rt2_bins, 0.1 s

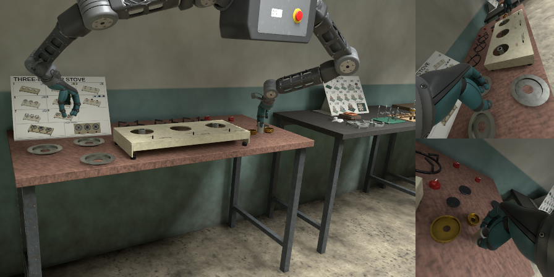R 322 -389 74, 0 0 -100, 78 -63 0, 25, tips 15 26 125, 24 65 125, 6 66 125, -10 41 61. L 464 537 178, -1 0 -100, -42 91 0, 27, tips 15 -26 125, 24 -68 125, 6 -68 125, -10 -40 66. Base. Camera -907 965 490, 74 -61 -27, -62 -78 6

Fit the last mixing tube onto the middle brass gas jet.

0 130 136 142 128 128 133 229 128 128 128 128 128 128 128 128 128 128 129 127 128 128 128 128 128 128 183 128 128 128 128 128 128 128 128 128 128 128 128 128 128 128
